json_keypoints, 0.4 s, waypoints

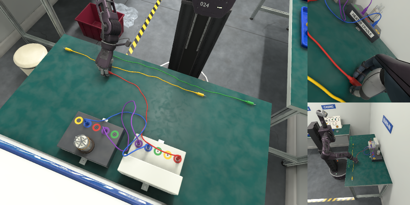R 397 -389 13, 0 -6 -100, 99 -12 0, 17, tips 12 25 105, 20 54 105, 6 54 105, -8 34 55, -18 33 50. Base. Camera 846 -104 713, -44 -5 -90, -23 97 6
{"arm": {"points": [397.7, -381.8, 132.4, 379.3, -386.7, 12.5, 415.5, -391.1, 12.7], "thumb": [11.9, 24.7, 104.7], "index": [20.1, 53.7, 105.3], "middle": [5.5, 53.9, 105.2], "ring": [-8.4, 33.6, 55.3], "little": [-18.2, 32.6, 49.7]}, "base": [0.0, 0.0, 0.000]}

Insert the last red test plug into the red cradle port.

{"arm": {"points": [397.5, -382.2, 130.5, 387.1, -388.0, 10.6, 407.0, -390.4, 10.7], "thumb": [12.7, 33.6, 104.2], "index": [20.2, 44.8, 105.5], "middle": [5.6, 45.6, 105.3], "ring": [-8.4, 33.6, 55.2], "little": [-17.7, 32.5, 49.4]}, "base": [0.0, 0.2, 0.000]}
